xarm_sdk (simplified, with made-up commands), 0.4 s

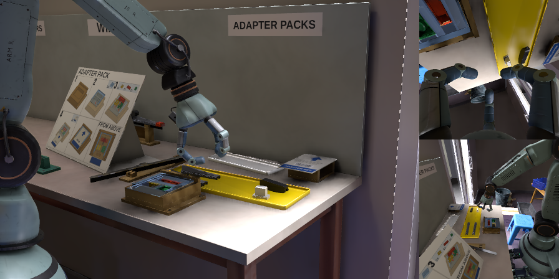R 357 -174 107, 22 -33 -92, 77 -52 37, 44, tips 0 -30 132, 26 15 133, -26 15 133. Base. Camera -377 -942 414, 66 71 -24, 73 -69 -3
arm.set_servo_cartesian([357.0, -173.7, 107.4, 158.2, 8.0, 52.8])
arm.set_gripper_position(262)
arm.move_thumb(0.0, -30.0, 132.2)
arm.move_index(25.9, 14.9, 132.9)
arm.move_middle(-25.7, 14.9, 132.6)
base.move(0.0, 0.0, 0.0)

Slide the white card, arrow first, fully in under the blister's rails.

arm.set_servo_cartesian([432.1, -232.8, 139.2, 142.0, 1.9, 46.0])
arm.set_gripper_position(263)
arm.move_thumb(0.0, -30.3, 132.0)
arm.move_index(27.0, 15.3, 133.0)
arm.move_middle(-25.6, 15.3, 132.8)
base.move(-0.1, -0.2, 0.0)
